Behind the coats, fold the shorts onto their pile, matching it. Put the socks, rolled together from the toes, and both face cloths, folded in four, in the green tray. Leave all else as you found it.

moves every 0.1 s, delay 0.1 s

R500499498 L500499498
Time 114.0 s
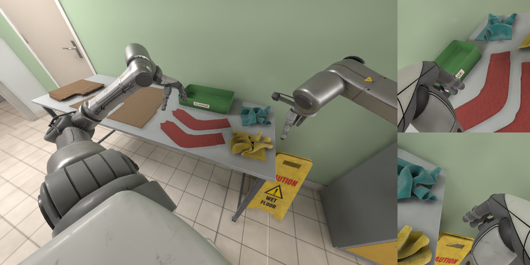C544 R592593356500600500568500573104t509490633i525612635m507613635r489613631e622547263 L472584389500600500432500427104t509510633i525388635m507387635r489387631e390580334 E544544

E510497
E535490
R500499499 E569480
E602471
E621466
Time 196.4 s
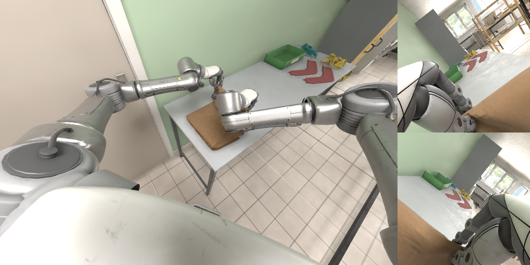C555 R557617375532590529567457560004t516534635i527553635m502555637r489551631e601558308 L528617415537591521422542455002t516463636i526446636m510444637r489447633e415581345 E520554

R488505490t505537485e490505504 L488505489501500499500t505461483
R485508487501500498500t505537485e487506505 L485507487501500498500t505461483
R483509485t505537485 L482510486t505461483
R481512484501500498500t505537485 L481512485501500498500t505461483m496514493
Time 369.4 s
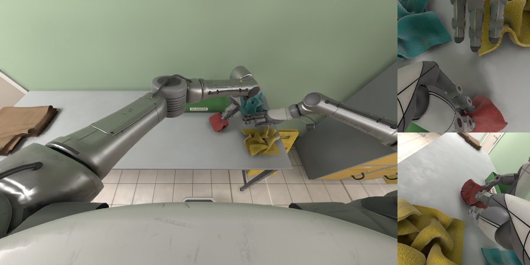C557 R587649353489599501403489520039t530605601i529655605m505666610r481657606e648572274 L537647369440571464438430465002t516462635i526445636m506442636r488449631e487570324 E500557

Lt502484495
L497499498t502484495
Lt502484495
Lt502484495
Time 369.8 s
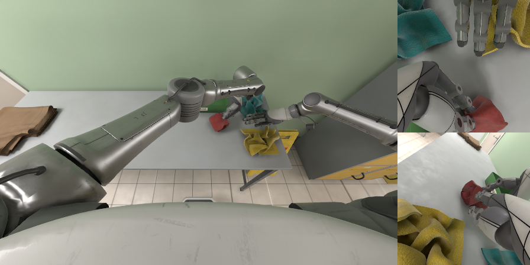C557 R587649353489599501403489520039t530605601i529655605m505666610r481657606e648572274 L537647370438570464439429465002t516462635i526445636m506442636r488449631e490570323 E500557

Lt502484495
Lt502484495
L497498497t502484495
Lt502484495
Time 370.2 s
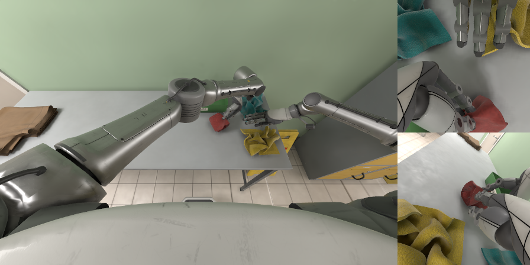C557 R587649353488599501403488520039t530605601i529655605m505666610r481657606e648572274 L537647370438570464439429465002t516462635i526445636m506442636r488449631e490570323 E500557

Lt502484495
Lt502484495
Lt502484495
Lt502484495
L497498498502500498500t502484495
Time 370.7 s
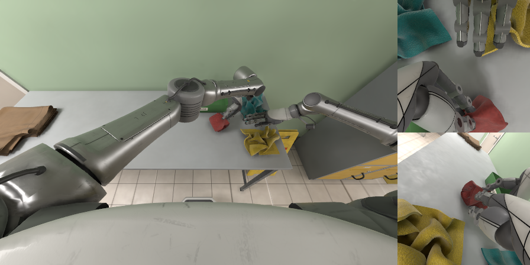C557 R587649353488599501403488520039t530605601i529655605m505666610r481657606e648572274 L537647370438570464439429465002t516462635i526445636m506442636r488449631e489570323 E500557

L495498497503500495500t502484495e472495517
L491498496505501492500t502484495e455495523
L490498495506501489500t502484495
L490498494507501487500t502484495
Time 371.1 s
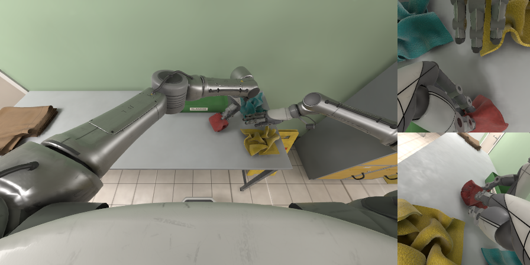C557 R587649353488599501403488520039t530605601i529655605m505666610r481657606e648571274 L535647369445578470432437462002t516462635i526445636m506442636r488449631e472568332 E500557

L490499495507501487500t502484495
L490500495506501487500t502485495
L490500495506501487500t502485495
L489501495506501487500t502485495
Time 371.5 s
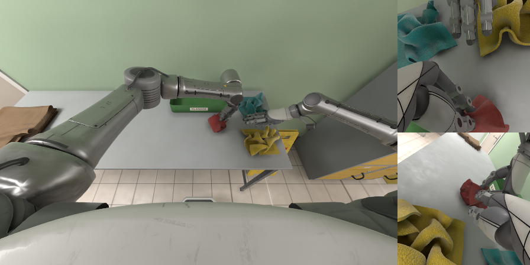C557 R587649353488599501403488520039t530605601i529655605m505666610r481657606e648571274 L533648368460589479421455457002t517461635i526445636m506442636r488449631e452570336 E500557

L489502495506500487500t502485495
L489503495506500487500t502485495
L489503495506501487500t502485495
L490503495505501489500t502485495e472512495
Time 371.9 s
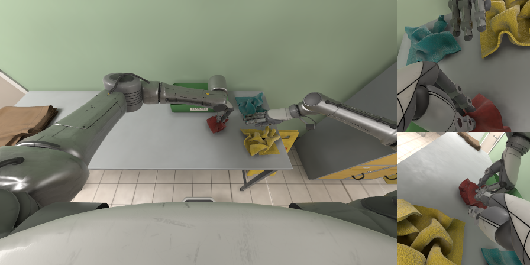C557 R587649353488599501403488520039t530605601i529655605m505666610r481657606e648571274 L529649367477597488415474455002t517461635i526444636m506442636r488449631e436575335 E500557

L492503496504500492500t502485495
L496501498502500496500t502485495
L498500498t502485495
Lt502485495
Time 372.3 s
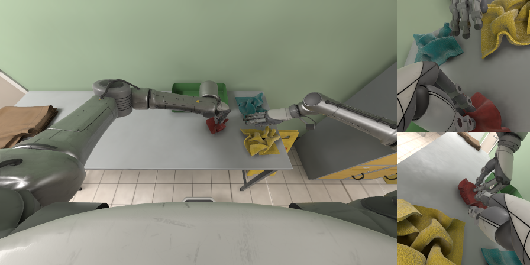C557 R588649353488599501403488520039t530605601i529655605m505666610r481657606e648572274 L528650366484598492413482454002t517461635i526444636m506442636r488449631e431578333 E500557

Lt502485495
Lt502485495
L499499499500500499500t502485495
Lt501485495
Lt500494497i499501499m500497499r500492502
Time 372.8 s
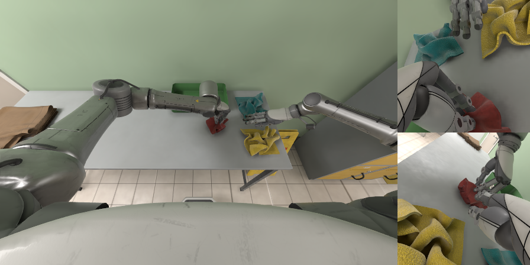C557 R587649353488599501403488520039t530605601i529655605m505666610r481657606e648572274 L528650366485598492413483454002t517461635i526444636m506442636r488449631e430578333 E500557

Lt497513500i501481502m500484500r500478503
Lt496527500i500472501m500472500r500463501
Lt495528500i500473500m500478500r500470499
Lt497517499i498483498m500485499r500484498
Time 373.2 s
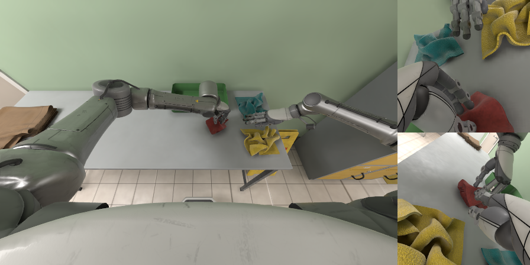C557 R587649353488599501403488520039t530605601i529655605m505666610r481657606e648572274 L528650366485598492413483454042t514479635i526422637m507420636r488419633e430578333 E500557

Li499490498m500492499r500493499
Li499495499
hold
hold
